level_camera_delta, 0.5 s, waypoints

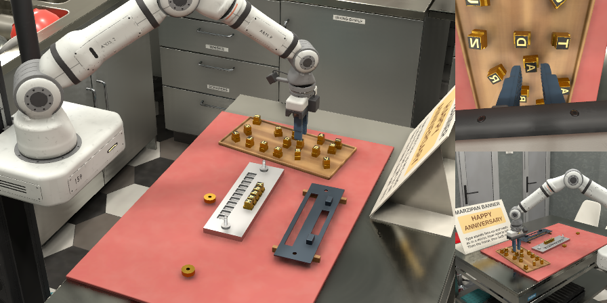R 176 1045 1755, 0 100 0, 44 0 90, 23. Base. Camera 1982, -1 53 85, 100 2 0

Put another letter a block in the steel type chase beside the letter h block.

R500513500500500500500
